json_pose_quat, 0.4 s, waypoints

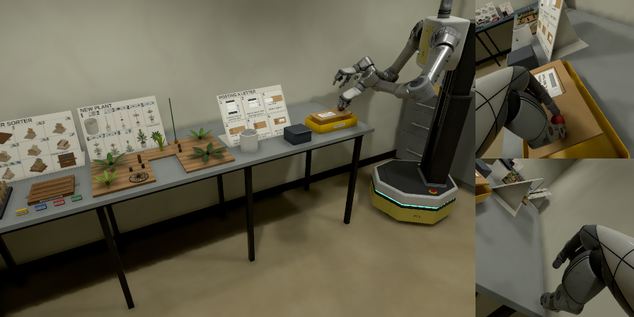R 605 -51 921, 50 0 -87, 77 47 44, 27, tips 14 21 134, 16 81 135, 7 47 80, -11 44 72. L 583 289 864, 21 -21 -95, -77 -64 -2, 6, tips 16 -35 134, 18 -67 135, 7 -47 71, -11 -41 63. Base. Camera 709 2234 1530, 25 -85 -47, -97 -25 -5
{"right": {"position": [0.605, -0.051, 0.921], "rotation": [0.221, 0.497, 0.828, 0.133], "gripper": 0.027, "thumb": [0.014, 0.021, 0.134], "index": [0.016, 0.081, 0.135], "middle": [0.007, 0.047, 0.080], "ring": [-0.011, 0.044, 0.072]}, "left": {"position": [0.583, 0.289, 0.864], "rotation": [0.052, 0.895, -0.419, 0.141], "gripper": 0.006, "thumb": [0.016, -0.035, 0.134], "index": [0.018, -0.067, 0.135], "middle": [0.007, -0.047, 0.071], "ring": [-0.011, -0.041, 0.063]}, "base": [0.000, 0.000, 0.000]}

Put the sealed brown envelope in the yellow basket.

{"right": {"thumb": [0.013, 0.020, 0.134]}, "left": {"position": [0.582, 0.290, 0.850], "gripper": 0.000, "thumb": [0.020, -0.053, 0.128], "index": [0.020, -0.049, 0.129]}}
